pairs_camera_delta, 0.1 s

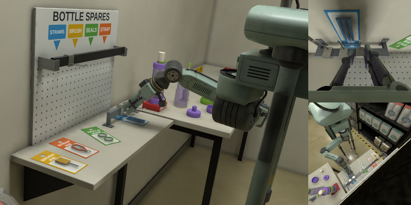R -98 19 1405, -70 56 44, -39 22 -89, 26. Base. Camera 508, 13 -95 -29

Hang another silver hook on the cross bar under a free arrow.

position x=-7 y=+19 z=+6 rotation rx=+0.5 ry=-0.4 rz=-0.2 | base forward=+0 left=+0 turn_left=+0.0
